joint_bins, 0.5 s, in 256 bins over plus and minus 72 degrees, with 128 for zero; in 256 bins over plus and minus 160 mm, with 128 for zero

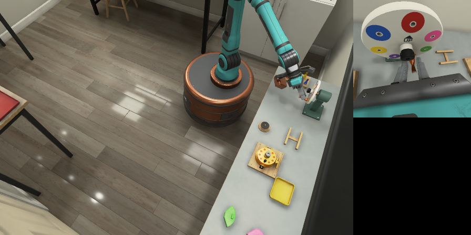R joints 38 -10 124 28 20 113, 571 -359 900, 67 -33 -66, -5 -91 41, 24. Base. Camera 330 -1342 1952, -26 46 -85, 89 45 -3

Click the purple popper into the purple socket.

127 119 132 129 134 70 56 128 128 128
